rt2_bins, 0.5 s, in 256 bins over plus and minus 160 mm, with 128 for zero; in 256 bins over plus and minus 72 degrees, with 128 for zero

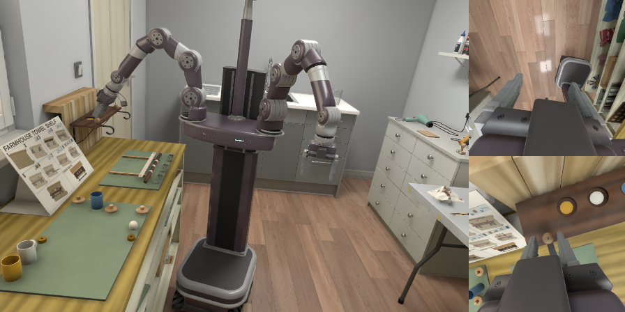R 123 -657 263, 7 -50 -86, -99 -14 0, 40. L 338 415 253, 0 0 -100, 0 -100 0, 94. Base. Camera 1524 352 739, -91 -20 -37, -25 96 10

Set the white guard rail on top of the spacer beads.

0 127 131 168 128 128 128 145 128 128 128 128 128 128 0 128 128 128
